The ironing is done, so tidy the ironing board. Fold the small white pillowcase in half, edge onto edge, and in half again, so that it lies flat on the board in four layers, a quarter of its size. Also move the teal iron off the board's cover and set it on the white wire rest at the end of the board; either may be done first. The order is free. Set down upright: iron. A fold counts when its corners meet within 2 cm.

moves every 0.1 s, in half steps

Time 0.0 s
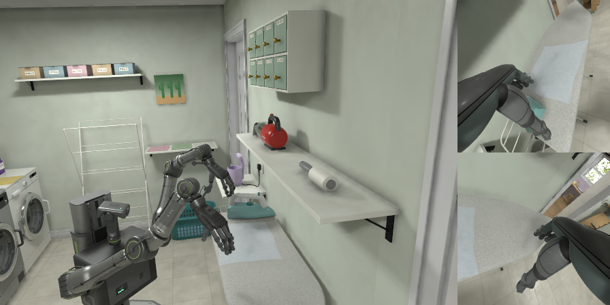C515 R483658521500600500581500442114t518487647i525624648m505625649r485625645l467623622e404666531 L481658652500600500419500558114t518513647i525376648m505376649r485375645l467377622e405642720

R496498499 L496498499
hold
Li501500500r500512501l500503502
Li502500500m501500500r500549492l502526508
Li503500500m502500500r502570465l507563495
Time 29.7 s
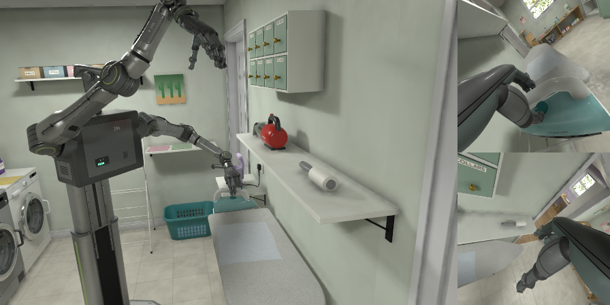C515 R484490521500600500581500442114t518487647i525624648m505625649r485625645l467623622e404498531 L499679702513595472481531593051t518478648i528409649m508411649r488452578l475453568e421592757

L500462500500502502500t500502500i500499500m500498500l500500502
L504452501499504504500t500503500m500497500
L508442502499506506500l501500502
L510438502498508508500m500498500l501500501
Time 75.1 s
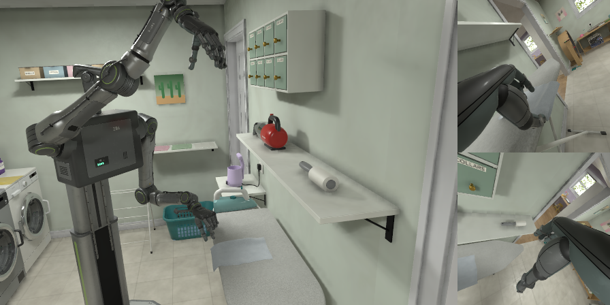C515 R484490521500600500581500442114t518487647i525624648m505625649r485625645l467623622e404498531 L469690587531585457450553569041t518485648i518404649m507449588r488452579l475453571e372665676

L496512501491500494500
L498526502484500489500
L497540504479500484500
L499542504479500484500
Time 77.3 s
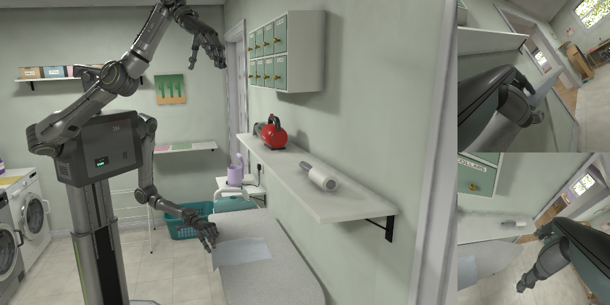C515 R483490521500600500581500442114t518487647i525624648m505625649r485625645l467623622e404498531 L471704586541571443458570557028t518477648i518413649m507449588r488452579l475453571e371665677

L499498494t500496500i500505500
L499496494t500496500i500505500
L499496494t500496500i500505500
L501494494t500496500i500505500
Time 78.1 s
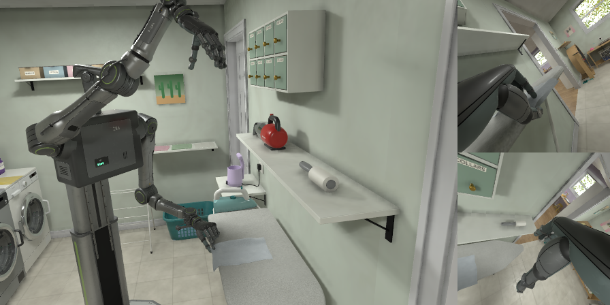C515 R484490521500600500581500442114t518487647i525624648m505625649r485625645l467623622e404498531 L471703585541571443458570558013t518468648i519425650m507449588r488452579l475453571e371665676

L498492500t499495500i500506500
L498492500t499495500i500506500
L496492499t500495500i501506500
L496492499t500495500i501507500
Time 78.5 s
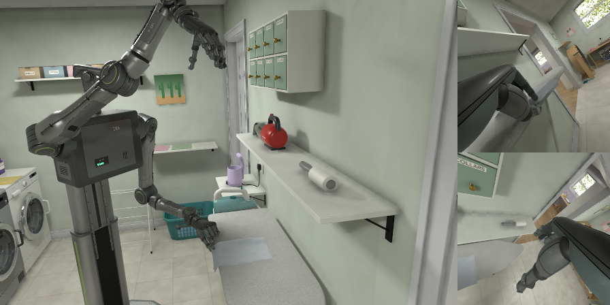C515 R483490521500600500581500442114t518487647i525624648m505625649r485625645l467623622e404498531 L471702585541571443458570558003t518461648i519433650m507449588r488452579l475453571e371665676

L496492499t500495500i501507500
L498492500t500495500i501507499
L498492500t500494499i501507498
Lt500494499i501506498
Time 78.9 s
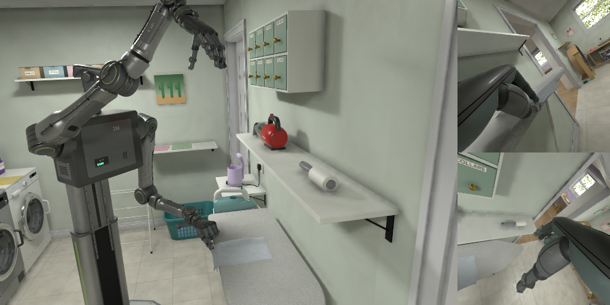C515 R483490521500600500581500442114t518487647i525624648m505625649r485625645l467623622e404498531 L471701585541571443458570557000t518457648i520439649m507449588r488452579l475453571e371665676

Lt500494500
L498496502i499500500
Lt500495498i500504499r500500499
Lt501489496i502511496m500500497r500499497l500500498
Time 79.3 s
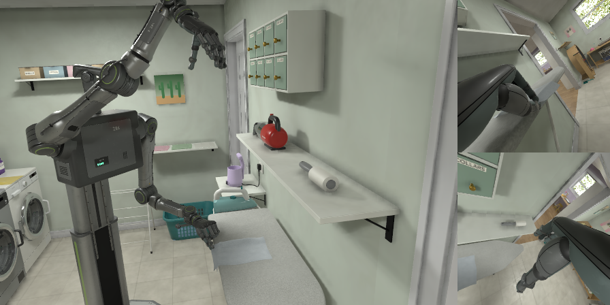C515 R483490521500600500581500442114t518487647i525624648m505625649r485625645l467623622e404498531 L471701585541571443458570557000t518455649i520438650m507449588r488452579l475453571e371665676

Lt502485494i503517494m500500496r500500496l501500497
Lt502484495
Lt501484495m500500496r500500497l501499497
Lm500500496r500500497l501499497
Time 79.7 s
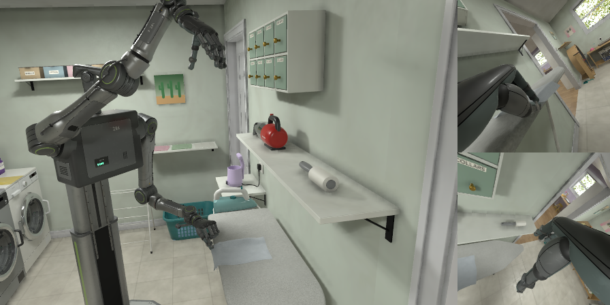C515 R483490521500600500581500442114t518487647i525624648m505625649r485625645l467623622e404498531 L471700585541571443458570557000t518455649i520439649m507449583r489452574l475453567e371665677

Li503515494m500500496r500500497
L496496499m500500496r500500497l500500497
L499482496m500500496r500499497l500500497
L500470492m500500496r499499497
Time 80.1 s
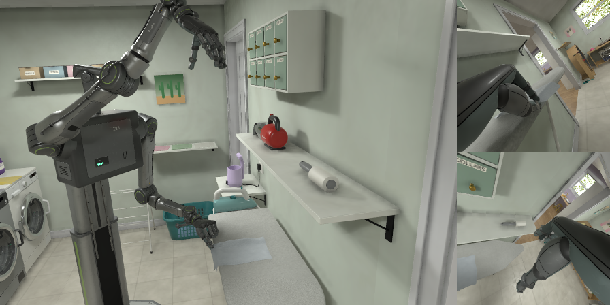C515 R484490521500600500581500442114t518487647i525624648m505625649r485625645l467623622e404498531 L472699585541571443458570557000t519454649i522438650m507448578r489452570l475452563e371665676

L503466486505500503500m500499497r499499497l500499497
L505472485509498508500
L509478485514496511500m500498499r500499498
L511482486518494514500m500499499r500498499l500499499
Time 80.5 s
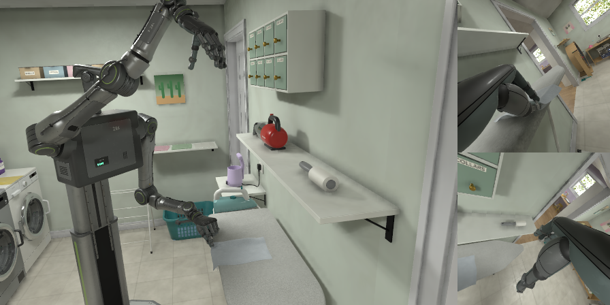C515 R483490521500600500581500442114t518487647i525624648m505625649r485625645l467623622e404498531 L473696583539575447455566560000t519454649i522438650m507447575r488451568l474451561e372665675

L513484484521494516500r500498499
L518486483523492519500
L520488480526492522500
L525488478530490522500
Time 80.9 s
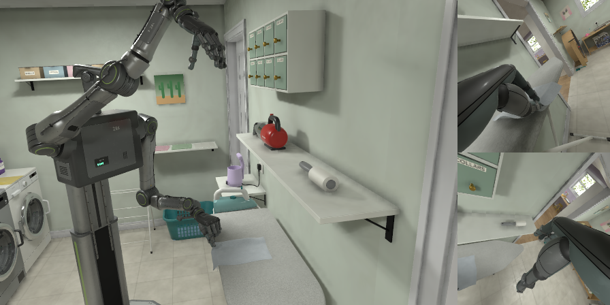C515 R483490521500600500581500442114t518487647i525624648m505625649r485625645l467623622e404498531 L475694580532585458447553566000t519454649i522438650m507447575r488449567l474450561e375666670

L524488480530490522500
L520488483527490520500
L513490488
L505494495511496506500
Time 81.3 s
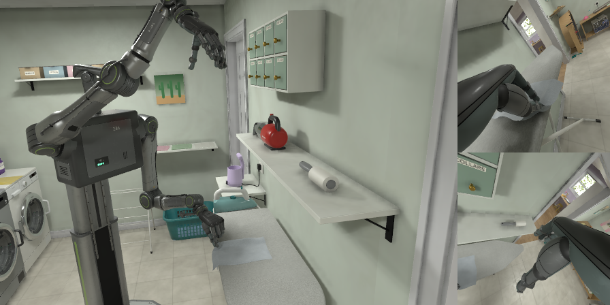C515 R484490521500600500581500442114t518487647i525624648m505625649r485625645l467623622e404498531 L478693578525592470440539569000t519454649i522438650m507447575r488449567l474450561e382667663

L500496498
hold
hold
hold
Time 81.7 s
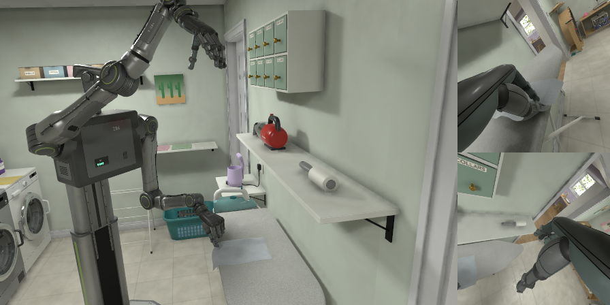C515 R483490522500600500581500442114t518487647i525624648m505625649r485625645l467623622e404498531 L478693578524593472439537570000t519454649i522438650m507447575r488449567l474450561e383667661

L513496488508492510500
L525496478515484517500
L539492469523478527500
L545492466527474530500
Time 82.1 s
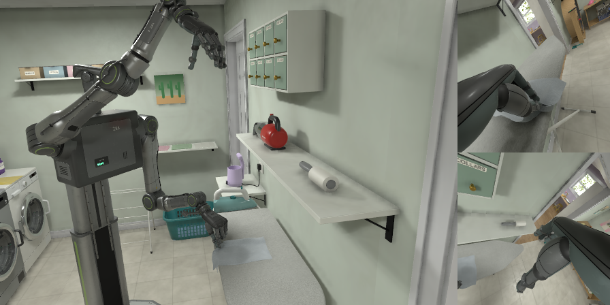C515 R483490522500600500581500442114t518487647i525624648m505625649r485625645l467623622e404498531 L481693576519596479433529568000t519454649i522438650m507447575r488449567l474450561e388667656

L550490463530472533500
L550490465530470533500
L551492467528470532500
L553492470527468530500
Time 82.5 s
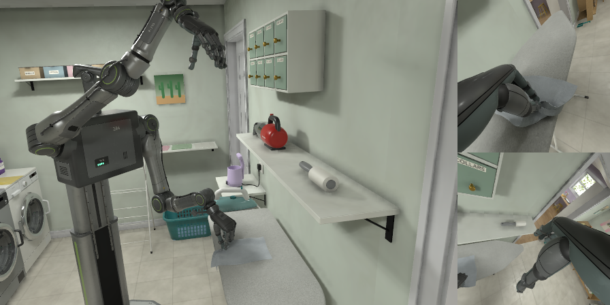C515 R484490521500600500581500442114t518487647i525624648m505625649r485625645l467623622e404498531 L489693571501600497419503558000t519454649i522438650m507447575r488449567l474450561e404665643

L556494472521464529500
L558496477517458526500
L561498481514456523500
L560498483512454523500
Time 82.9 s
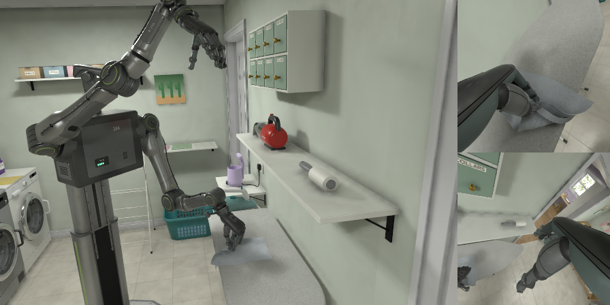C515 R484490521500600500581500442114t518487647i525624648m505625649r485625645l467623622e404498531 L498693568486599504409485539000t519454649i522438650m507447575r488449567l474450561e420659634

L561498490510454520500
L560500496508452520500
L556500503501452515500
L555500511496450509500
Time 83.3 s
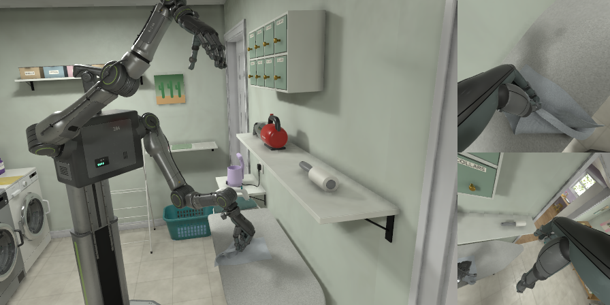C515 R484490521500600500581500442114t518487647i525624648m505625649r485625645l467623622e404498531 L506693567475597503405475517000t519454649i522438650m507447575r488449567l474450561e434652629

L551500518493450505500
L548500524491448504500
L546500527489448502500
L543502531489448502500
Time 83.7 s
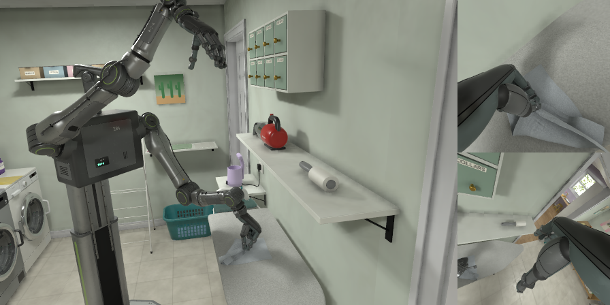C515 R484490522500600500581500442114t518487647i525624648m505625649r485625645l467623622e404498531 L515694570473596490405472489000t519454649i522438650m507447575r488449567l474450561e441649631

L541502539488450500500
L540502545486450497500
L537500550485452493500
L530500553483452493500
